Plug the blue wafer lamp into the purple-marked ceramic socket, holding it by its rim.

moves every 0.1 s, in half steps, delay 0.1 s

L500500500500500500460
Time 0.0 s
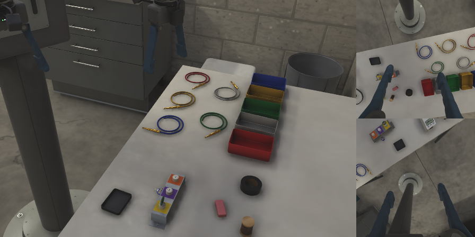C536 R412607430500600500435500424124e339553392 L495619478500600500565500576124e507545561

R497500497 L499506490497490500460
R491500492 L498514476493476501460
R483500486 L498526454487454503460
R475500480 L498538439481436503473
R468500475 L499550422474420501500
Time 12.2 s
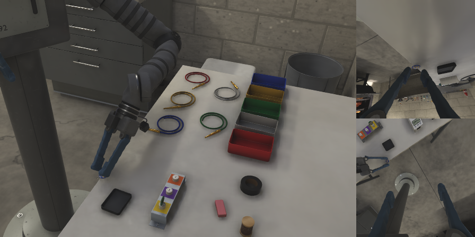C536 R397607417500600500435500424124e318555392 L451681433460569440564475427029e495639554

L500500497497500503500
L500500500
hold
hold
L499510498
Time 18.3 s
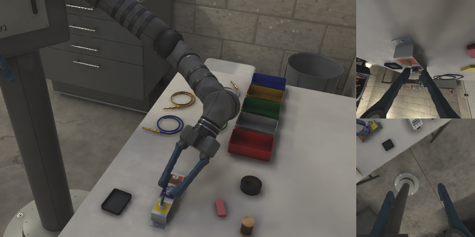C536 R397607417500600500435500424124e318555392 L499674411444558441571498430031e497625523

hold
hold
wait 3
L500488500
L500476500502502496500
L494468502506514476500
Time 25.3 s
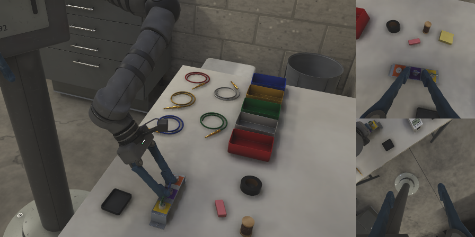C536 R397607417500600500435500424124e318555392 L500674412554582481467500406033e492586495

hold
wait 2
L488498505
L477492510
L456476516
L442458521500500500528
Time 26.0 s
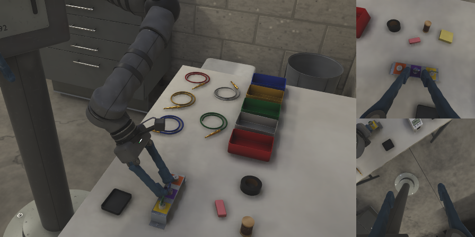C536 R397607417500600500435500424124e318555392 L496673414554582481467500406032e492585495

L431436524
L430422526
L442424521
L456440516
L475464508
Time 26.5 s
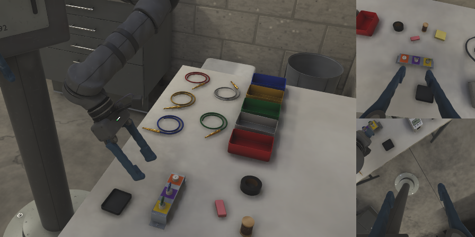C536 R397607417500600500435500424124e318555392 L483659418554582481467500406060e491574495

hold
hold
hold
hold
hold
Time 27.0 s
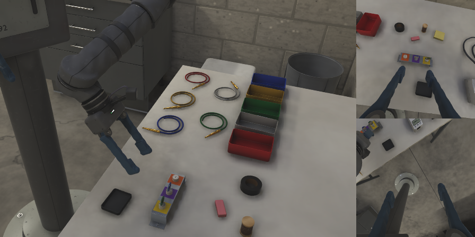C536 R397607417500600500435500424124e318555392 L482657418554582481467500406060e491572494

hold
hold
hold
hold
hold
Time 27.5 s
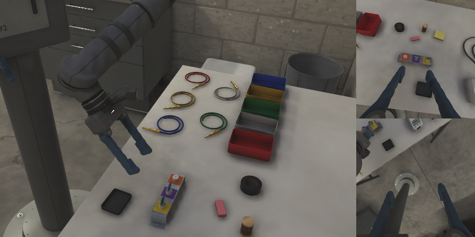C536 R397607417500600500435500424124e318555392 L482657418554582481467500406060e491572494

done
